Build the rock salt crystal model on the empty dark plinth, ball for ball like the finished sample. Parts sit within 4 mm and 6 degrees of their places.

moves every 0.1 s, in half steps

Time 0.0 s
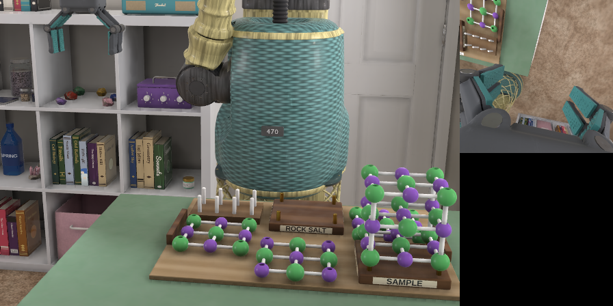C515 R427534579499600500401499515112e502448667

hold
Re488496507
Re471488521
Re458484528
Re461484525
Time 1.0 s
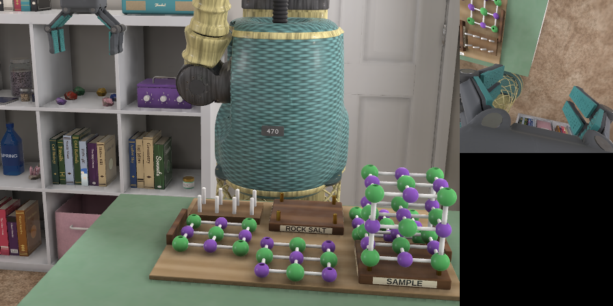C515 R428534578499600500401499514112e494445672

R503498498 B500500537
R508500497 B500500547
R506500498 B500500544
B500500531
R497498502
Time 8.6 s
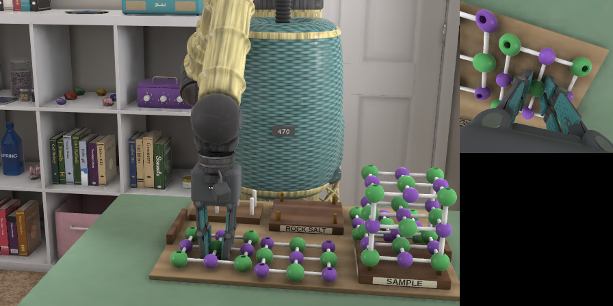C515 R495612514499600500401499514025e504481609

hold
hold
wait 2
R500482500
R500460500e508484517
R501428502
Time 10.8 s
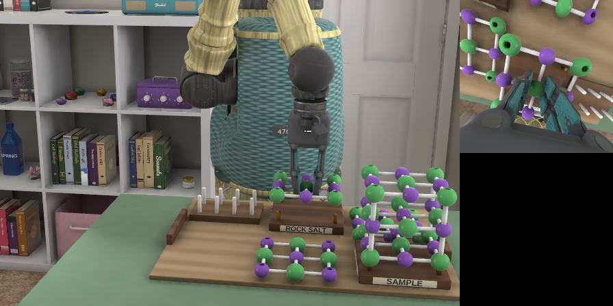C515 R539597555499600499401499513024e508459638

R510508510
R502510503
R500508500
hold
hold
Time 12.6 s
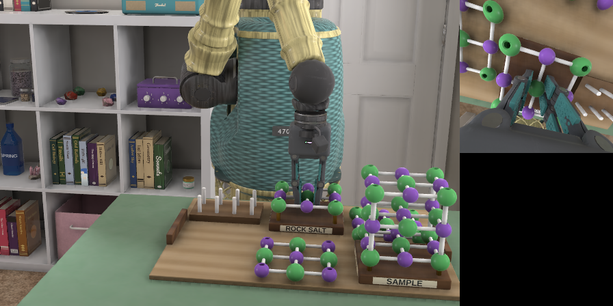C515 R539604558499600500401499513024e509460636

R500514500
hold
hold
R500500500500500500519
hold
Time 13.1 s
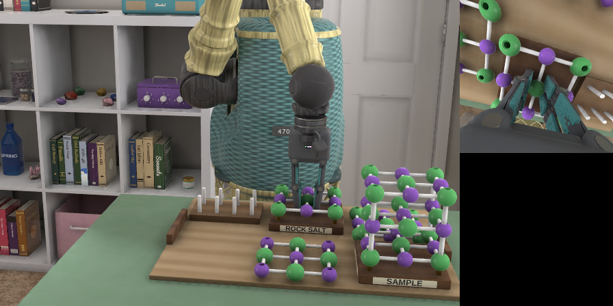C515 R539606558499600500401499513024e510461635

hold
R500500500
hold
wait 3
R500486500
R500466500
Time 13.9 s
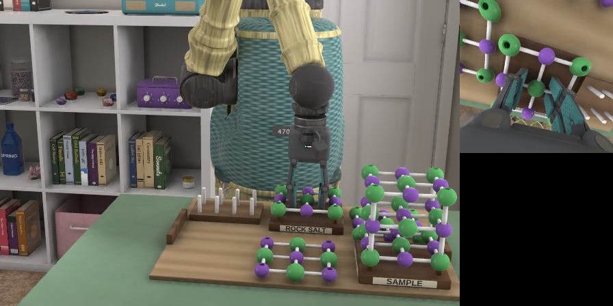C515 R539605558499600500401499513044e509461636

R500440500
R493424501500500500478
R468430498
R440448491
R420480489
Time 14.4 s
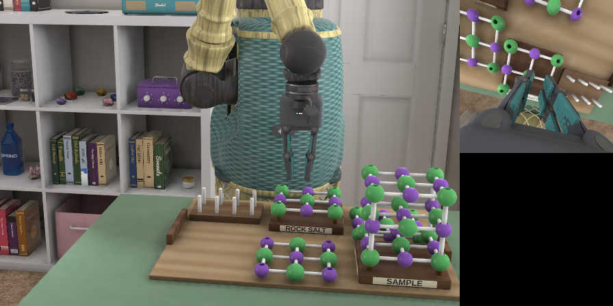C515 R532588557499600499401499513022e502454645

R411506491
R416520490501498502500
R427524491
R452534494
R473538498
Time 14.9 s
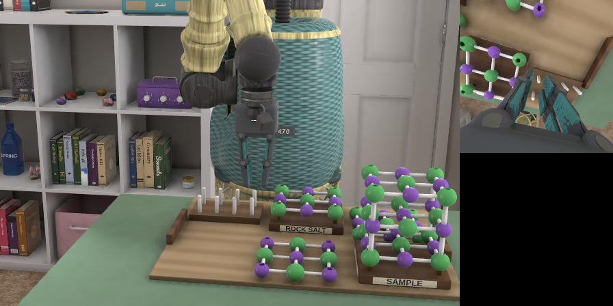C515 R512593555499600500401499512022e490454640

R489532499
R497522500500500500500
hold
R500502500
hold
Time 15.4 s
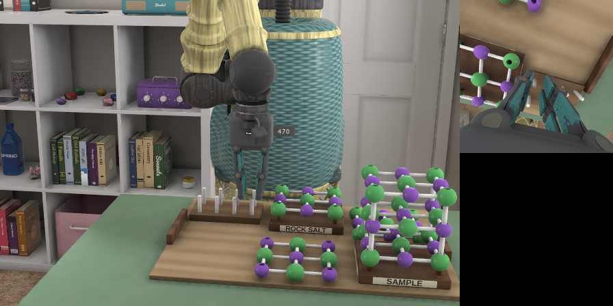C515 R511598555499600500401499512022e490456637

hold
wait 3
R501504494
R501510489
R503510490
R500508497
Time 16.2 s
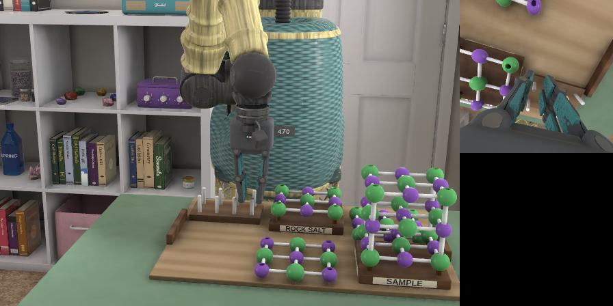C515 R511600553499600500401499512022e490457635

R500512500
R500522503
R500524500
R500516500
hold
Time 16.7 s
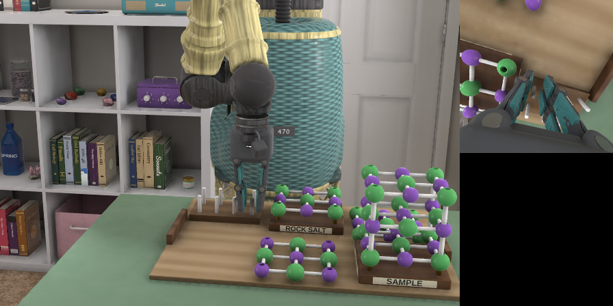C515 R511604553499600500401499512022e491459632

R501502502
R500500500500500500478
R500500500
hold
hold
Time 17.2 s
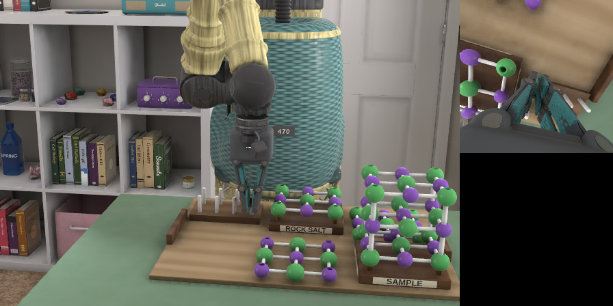C515 R511605553499600500401499512007e491459632

hold
hold
R500484500
R503466500
R503440500
R509422498
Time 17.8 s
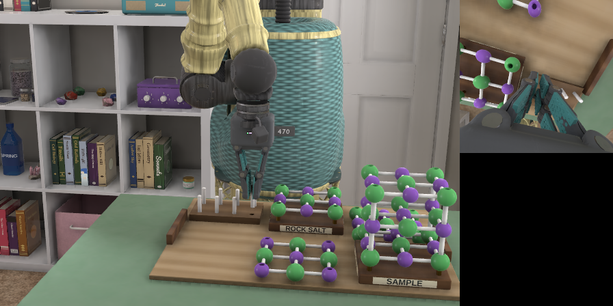C515 R511595553499600500401499512007e490457637

R530424489
R555438479
R577466472
R589488468
R592500465e547524473
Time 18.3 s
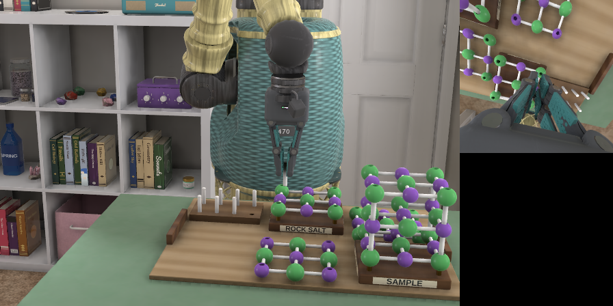C515 R527584547499600500401499512007e499456640

R591502467
R585500471
R575500476e527522473
R558510480e502522468
R539522485e501520469
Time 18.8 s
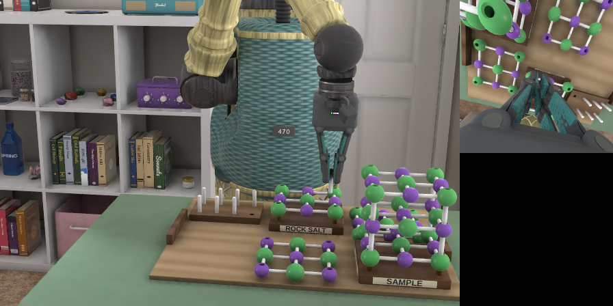C515 R549586539499600500401499512007e508463632

R521524491
R509518498
hold
R497502500
hold
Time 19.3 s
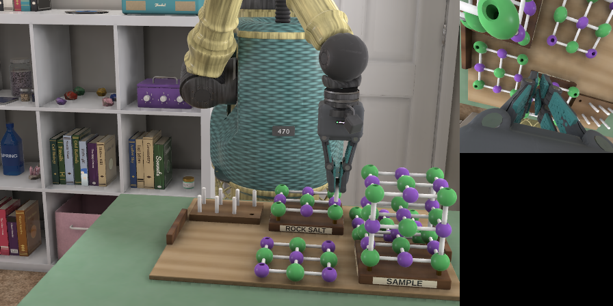C515 R551589539499600500401499512007e509465629

hold
R500504500
R498508501
R498514501
R498516501
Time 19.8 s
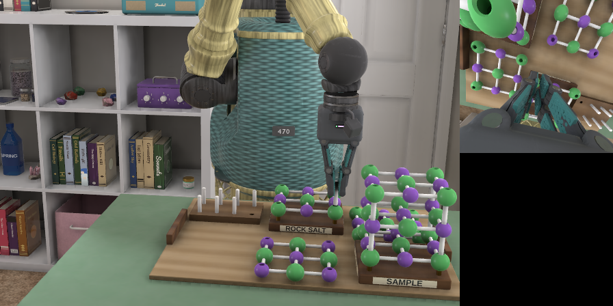C515 R551591539499600500401499512007e509465628

R500518500
R500518500
R500512500
hold
hold
R500504500500500500515
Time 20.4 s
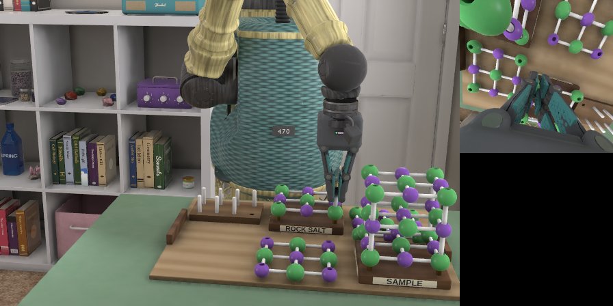C515 R551594539499600500401499512007e509466627

hold
hold
hold
hold
hold
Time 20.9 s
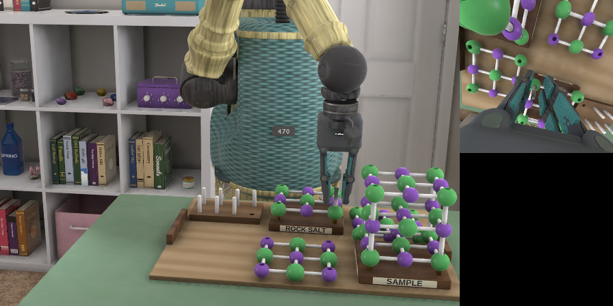C515 R551595539499600500401499512022e509467627

hold
R500482500
R498460501
R497432502
R489418509
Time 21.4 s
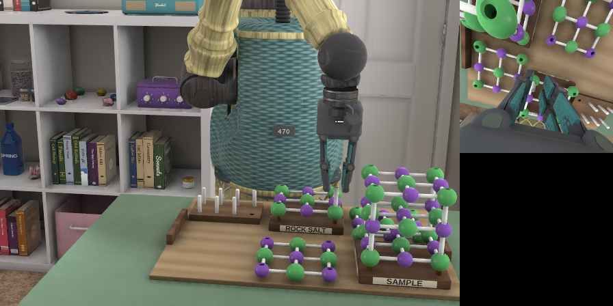C515 R550587539499600500401499512022e508464630

R463442527
R436482545
R421516555
R419534556
R422540556
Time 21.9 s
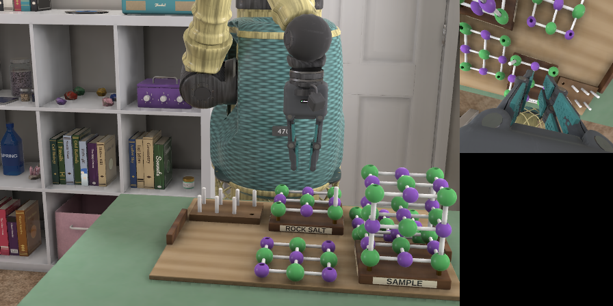C515 R534583550500600500401500512022e497455641

R424540555
R425536554
R432536549
R447538539e470498504
R466536524
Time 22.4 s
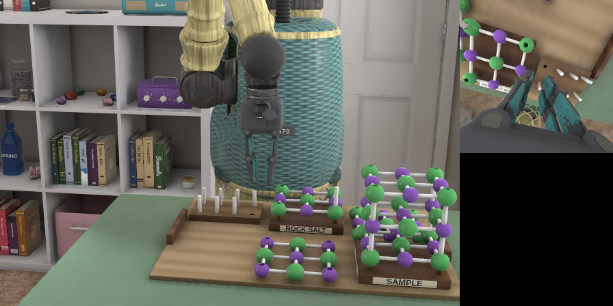C515 R515593564500600500401500512022e486452645

R481530512
R494524505
hold
R500504500
hold
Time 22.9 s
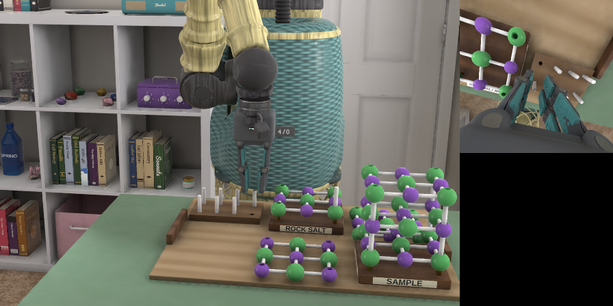C515 R512598565499600500401499512022e486453643

hold
R502514499
R500528500
R500530500
R501522502
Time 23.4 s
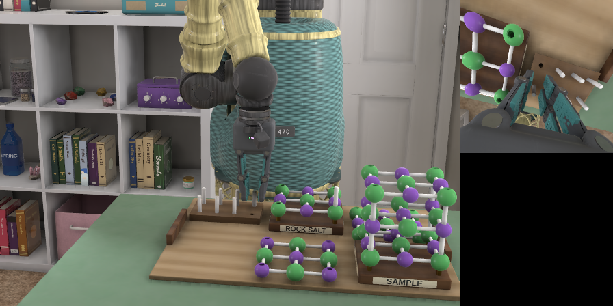C515 R512604565499600500401499512022e487455640

R501512502
hold
R500500500
R500500500500500500478
hold
